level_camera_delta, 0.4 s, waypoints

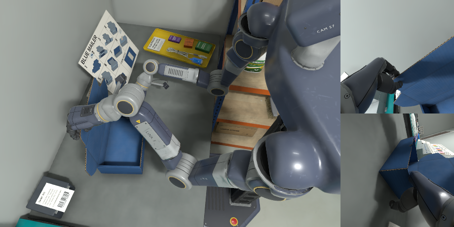R -181 933 586, -56 83 0, -5 -3 -100, 46, tips 15 16 124, 22 77 125, 3 77 125, -13 78 122, -27 80 109. L -272 657 348, -31 95 -6, 95 31 -2, 2, tips 15 -35 124, 21 -52 125, 4 -53 125, -13 -53 122, -28 -53 109. Base. Camera 1760, 1 85 52, 100 -1 0

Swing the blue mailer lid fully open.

R499507501501500502499t500500500i499500501m501499500r501499500l500500500 L501501501500500502498t502484495i500506497m500502498r500503499l500502500 B500500500
